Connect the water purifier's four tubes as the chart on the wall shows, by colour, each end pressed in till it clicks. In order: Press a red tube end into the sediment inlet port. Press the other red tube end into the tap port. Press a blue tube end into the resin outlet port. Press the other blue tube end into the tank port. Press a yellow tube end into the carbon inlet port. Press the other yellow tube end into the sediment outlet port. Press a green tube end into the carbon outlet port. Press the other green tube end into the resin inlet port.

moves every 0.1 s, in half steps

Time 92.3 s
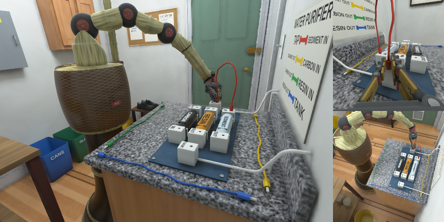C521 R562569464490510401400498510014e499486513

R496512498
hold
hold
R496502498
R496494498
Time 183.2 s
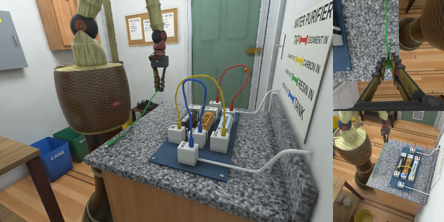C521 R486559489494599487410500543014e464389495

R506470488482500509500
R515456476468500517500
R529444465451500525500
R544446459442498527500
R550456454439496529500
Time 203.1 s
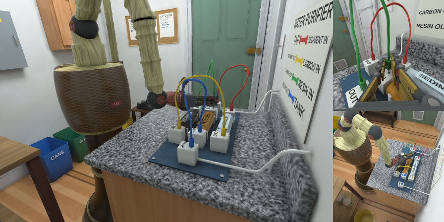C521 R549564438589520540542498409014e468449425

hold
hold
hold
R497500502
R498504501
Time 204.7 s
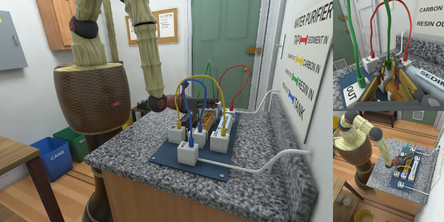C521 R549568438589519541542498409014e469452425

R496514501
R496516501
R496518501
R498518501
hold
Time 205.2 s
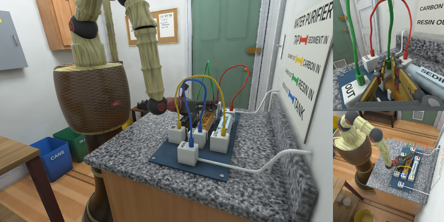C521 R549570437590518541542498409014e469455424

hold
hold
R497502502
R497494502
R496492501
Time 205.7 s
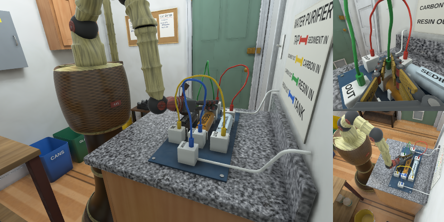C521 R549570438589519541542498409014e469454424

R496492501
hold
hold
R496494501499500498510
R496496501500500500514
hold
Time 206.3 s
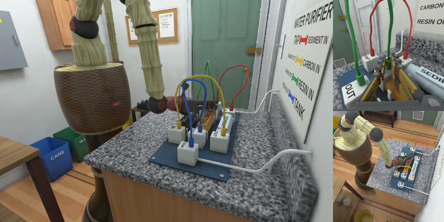C521 R549570438589520540541498409014e469454425

hold
hold
hold
hold
hold
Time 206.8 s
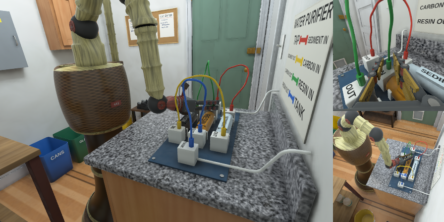C521 R549570438589520540542498409028e469454425

hold
R478496491
R455492481
R432478477
R420458478500500500540
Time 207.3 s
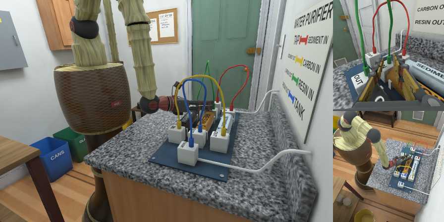C521 R541568435589520540541498409028e464452421

R409436486496500505540
R405424497495500514540
R406416506491498522540
R413418511491498527540
R429426512491498524500
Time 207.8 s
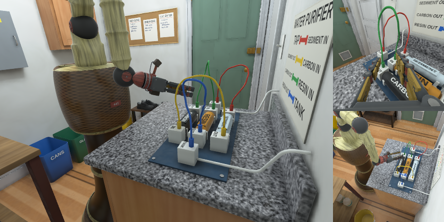C521 R516548434585537537541499409048e446424422

R441438512495498519500
R457454510
R469468506
R482484503
hold
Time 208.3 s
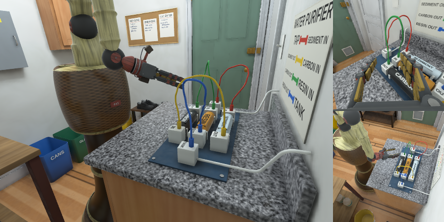C521 R507540435583542537541500409070e437409428

hold
hold
hold
hold
R498496501
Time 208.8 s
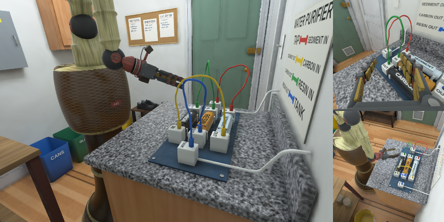C521 R508540436582542538542500409070e437409428

hold
hold
hold
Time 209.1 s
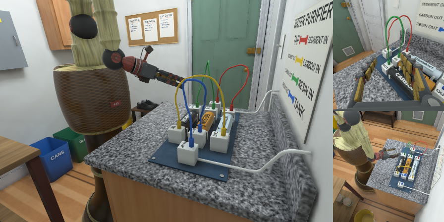C521 R508540436582542538542500409070e437409428

R498496501
done
